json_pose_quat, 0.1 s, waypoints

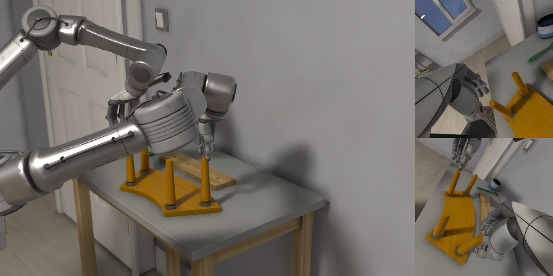R 664 -169 176, 0 0 -100, 38 92 0, 33, tips 15 26 134, 25 76 136, 6 75 135, -11 75 131. L 565 87 197, 0 0 -100, 23 -97 0, 30, tips 15 -27 135, 25 -73 136, 6 -74 135, -11 -74 131. Base. Camera -197 -1369 745, 55 76 -34, 81 -59 -2
{"right": {"position": [0.664, -0.169, 0.176], "rotation": [0.002, 0.195, 0.981, 0.001], "gripper": 0.033, "thumb": [0.015, 0.026, 0.134], "index": [0.025, 0.076, 0.136], "middle": [0.006, 0.075, 0.135], "ring": [-0.011, 0.075, 0.131]}, "left": {"position": [0.565, 0.087, 0.197], "rotation": [0.002, -0.993, -0.117, 0.001], "gripper": 0.030, "thumb": [0.015, -0.027, 0.135], "index": [0.025, -0.073, 0.136], "middle": [0.006, -0.074, 0.135], "ring": [-0.011, -0.074, 0.131]}, "base": [0.000, 0.000, 0.000]}

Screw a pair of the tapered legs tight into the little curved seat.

{"right": {"position": [0.664, -0.169, 0.169], "gripper": 0.025, "thumb": [0.015, 0.034, 0.133], "index": [0.025, 0.070, 0.135], "middle": [0.006, 0.074, 0.135], "ring": [-0.011, 0.074, 0.131]}, "left": {"rotation": [0.002, -0.993, -0.114, 0.001], "index": [0.025, -0.073, 0.135]}, "base": [0.000, -0.001, 0.000]}
